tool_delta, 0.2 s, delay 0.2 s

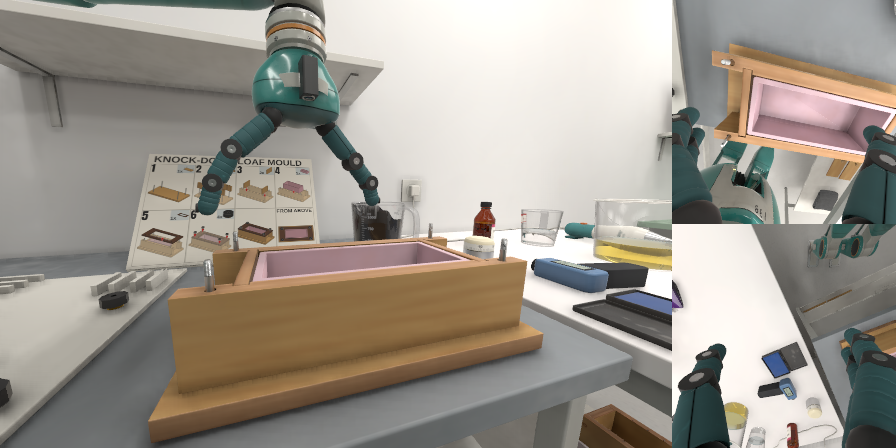R 392 -84 76, 1 100 0, -99 1 13, 126, tips 0 -75 146, 12 74 147, -12 74 147. L -38 18 251, 1 100 0, 91 -1 42, 126, tips 0 93 134, 12 -92 135, -12 -92 135. Base. Head 7 9. Camera 173, 0 15 99, 100 0 0

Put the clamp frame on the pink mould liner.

R500500500500500500500 L530397499501500466499t500501500i500500500m500500500 B500500500 E499500
